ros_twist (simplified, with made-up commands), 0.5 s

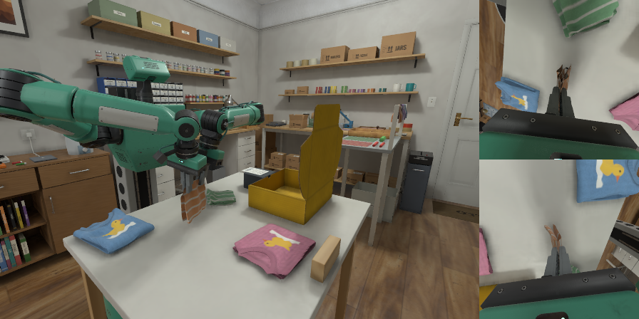R 552 -174 140, -22 13 -97, -95 -24 19, 3. L 530 -102 139, -15 -23 -96, 95 24 -20, 3. Base. Camera 1092 -592 401, -60 76 -25, 78 62 0

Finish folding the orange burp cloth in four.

right_twist: {linear: {x: 0.010, y: 0.002, z: -0.030}, angular: {x: -0.04, y: 0.16, z: 0.00}}
right_gripper: {position: 0.002}
left_twist: {linear: {x: 0.009, y: 0.002, z: -0.029}, angular: {x: -0.04, y: 0.16, z: 0.00}}
left_gripper: {position: 0.001}
cmd_vel: {linear: {x: 0.000, y: 0.000}, angular: {z: 0.000}}
